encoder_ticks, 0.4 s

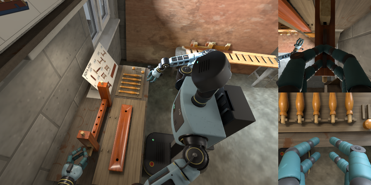R joints 84 139 -109 142 -109 46 -83, 270 -439 882, 45 0 -89, 0 -100 0, 19, tips 18 -18 131, 19 18 131, -19 17 131, -19 -17 131. L joints 67 40 -56 42 -49 93 -2, 587 239 994, 1 -92 -40, 100 0 0, 0, tips 19 3 130, 19 -7 130, -19 -9 130, -19 9 130. Torso joints 680. Base. Camera 313 374 1742, 3 -60 -80, -99 -12 5
3001,3628,808,3665,809,2569,1101,19,18,-18,131,19,18,131,-19,17,131,-19,-17,131,2815,2509,1414,2524,1494,3105,2025,0,19,3,130,19,-7,130,-19,-9,130,-19,9,130,680,0,0,2048

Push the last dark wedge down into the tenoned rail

3001,3628,808,3665,809,2569,1101,19,18,-18,132,19,18,131,-19,17,131,-19,-18,131,2831,2510,1390,2561,1457,3084,2059,0,19,-16,119,19,22,112,-19,19,112,-19,-19,112,680,0,0,2048
